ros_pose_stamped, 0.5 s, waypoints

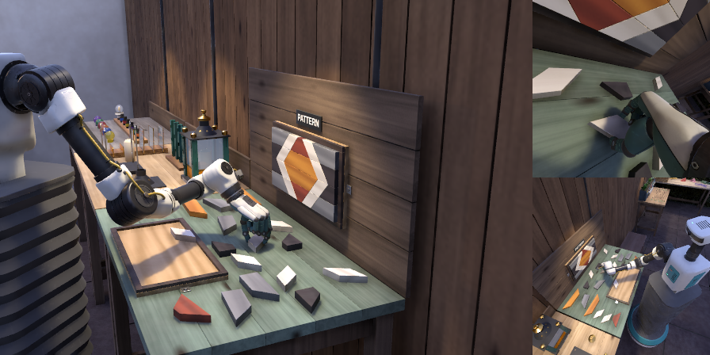R 391 -549 22, 1 -2 -100, 3 -100 2, 23, tips 15 19 124, 15 71 125, 6 44 71, -10 41 63, -21 39 57. Base. Camera -958 -1132 622, 89 36 -27, 38 -93 -1
pose: {position: {x: 0.3908, y: -0.5487, z: 0.0221}, orientation: {x: 1.000, y: 0.013, z: 0.003, w: 0.012}}
gripper: {position: 0.0228}
thumb: {thumb_x: 0.0151, thumb_y: 0.0195, thumb_z: 0.1242}
index: {index_x: 0.0151, index_y: 0.0705, index_z: 0.1252}
middle: {middle_x: 0.0063, middle_y: 0.0440, middle_z: 0.0707}
ring: {ring_x: -0.0098, ring_y: 0.0407, ring_z: 0.0628}
little: {little_x: -0.0209, little_y: 0.0392, little_z: 0.0566}
base: {forward: 0.0000, left: 0.0000, turn_left: 0.000}

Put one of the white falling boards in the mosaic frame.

pose: {position: {x: 0.3874, y: -0.5456, z: 0.0604}, orientation: {x: 1.000, y: 0.013, z: 0.003, w: 0.012}}
gripper: {position: 0.0081}
thumb: {thumb_x: 0.0170, thumb_y: 0.0412, thumb_z: 0.1193}
index: {index_x: 0.0180, index_y: 0.0485, index_z: 0.1192}
middle: {middle_x: 0.0063, middle_y: 0.0440, middle_z: 0.0657}
ring: {ring_x: -0.0097, ring_y: 0.0416, ring_z: 0.0575}
little: {little_x: -0.0207, little_y: 0.0397, little_z: 0.0532}
